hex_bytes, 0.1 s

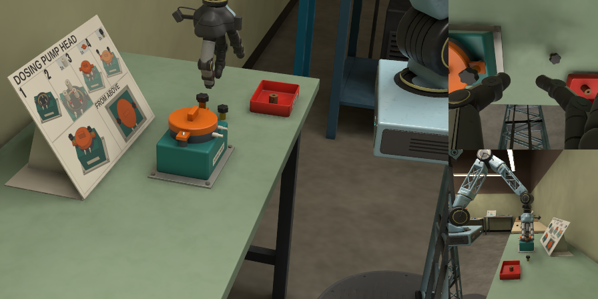R -6 694 1636, 1 100 0, 31 0 95, 39, tips 0 -32 176, 30 123 159, 0 30 178, -30 124 158. Camera 856, 1 48 88, 100 -3 0

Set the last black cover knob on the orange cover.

7E58938448017F8621BCB800800800800800800800800800800800800
